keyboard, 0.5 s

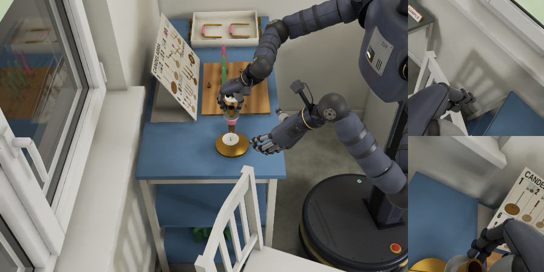R 30 1133 1239, 0 100 0, -93 0 37, 28, tips 13 24 124, 24 67 125, 7 66 125, -9 40 60, -21 40 54. L 122 939 941, -39 55 74, 64 -42 65, 96, tips 15 12 123, 21 -106 124, 4 -106 125, -13 -107 122, -28 -104 102. Base. Camera 1332, -4 72 70, 100 6 0

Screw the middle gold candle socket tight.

R> q1 z8 thumb 1 -2 0 index 0 3 0 middle 0 6 0 ring -1 0 4 little -1 0 3
